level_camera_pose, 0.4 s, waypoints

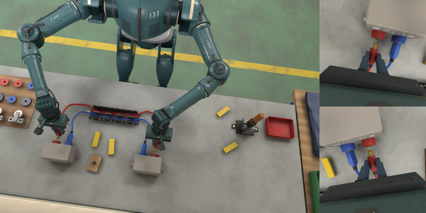R -416 1047 290, -4 97 -25, -99 -1 13, 20. L 38 1047 236, -4 97 -25, -99 0 15, 20. Base. Camera 1919, 4 93 37, 100 -5 0
R396762323496597475401499513020 L509762309496597475401500515020 B500500500

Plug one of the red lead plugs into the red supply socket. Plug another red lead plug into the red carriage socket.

R395762319496597475401499513000 L508762305496596474401500514000
